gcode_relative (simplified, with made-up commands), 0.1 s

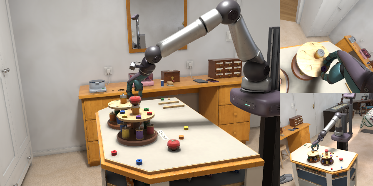R 648 -72 137, -1 0 -100, 55 -84 0, 30, tips 14 25 124, 24 70 125, 6 69 125, -10 42 62, -21 39 57. Base. Camera 852 1077 432, -19 -96 -23, -98 20 -5

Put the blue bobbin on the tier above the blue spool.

G91 G1 X2.3 Y11.9 Z15.8 A0.0 B0.0 C1.5 S31.3
M100 (ring) -1.0 0.0 0.9
